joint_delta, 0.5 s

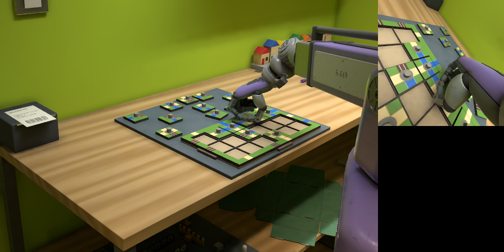R joints 62 81 83 35 -67 -73, 422 -473 21, -1 0 -100, 100 2 -1, 0, tips 18 33 104, 19 60 104, 7 34 78, -8 30 71, -18 31 63. Torso joints 664. Camera 172 699 517, 30 -87 -40, -94 -35 4

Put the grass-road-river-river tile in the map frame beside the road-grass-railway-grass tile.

R480522524489496536509t499494500i499508501m500501504r500501504l500501506
